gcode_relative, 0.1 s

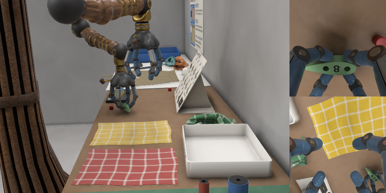R 420 -332 259, 0 0 -100, -17 99 0, 85, tips 0 -52 179, 51 0 179, 0 52 179, -52 0 179. L 404 -4 38, 0 0 -100, -80 61 0, 38, tips 0 28 178, 27 1 178, -2 -29 178, -30 -2 179. Base. Camera 3 -1629 522, 29 92 -26, 95 -31 -4

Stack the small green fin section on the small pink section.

T1 G91 G1 X0.0 Y0.0 Z0.0 A0.0 B0.0 C0.0 S84.7
T2 G91 G1 X0.4 Y3.0 Z13.6 A0.0 B0.0 C0.0 S22.3
